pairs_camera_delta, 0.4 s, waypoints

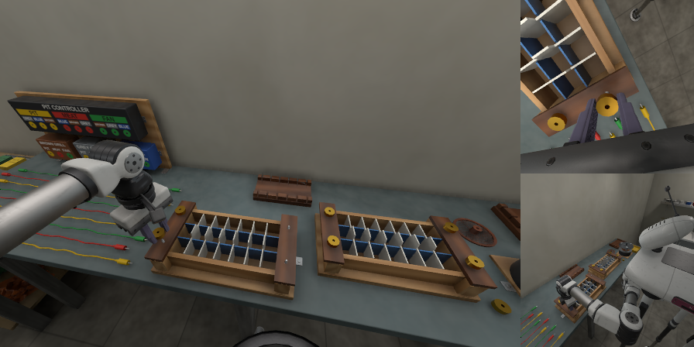R -258 149 499, 0 78 63, -46 56 -69, 29. Base. Camera 1409, 0 -78 -63

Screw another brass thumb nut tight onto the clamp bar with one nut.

position x=+0 y=+14 z=+12 rotation rx=+0.1 ry=-0.3 rz=+0.3 grip=-28 | base forward=+0 left=+0 turn_left=+0.0
